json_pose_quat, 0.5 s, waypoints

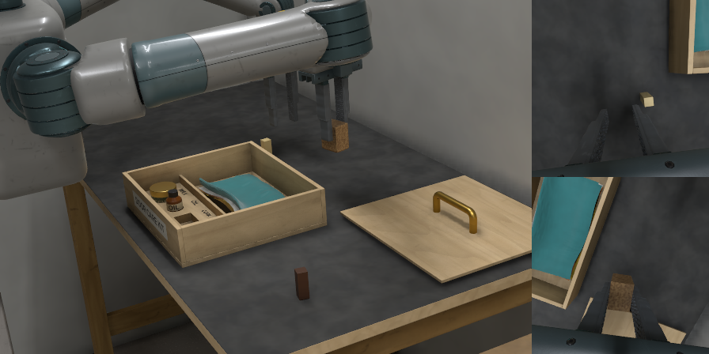R 640 -40 142, 0 -1 -100, 97 25 0, 33. L 659 244 90, 0 0 -100, -99 -11 0, 42. Base. Camera -145 -1510 741, 36 85 -38, 90 -42 -9
{"right": {"position": [0.640, -0.040, 0.142], "rotation": [0.003, 0.611, 0.792, -0.001], "gripper": 0.033}, "left": {"position": [0.659, 0.244, 0.090], "rotation": [0.001, 0.744, -0.668, 0.001], "gripper": 0.042}, "base": [0.000, 0.000, 0.000]}

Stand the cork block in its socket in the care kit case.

{"right": {"position": [0.435, -0.010, 0.137], "rotation": [-0.002, 0.680, 0.733, -0.002], "gripper": 0.030}}
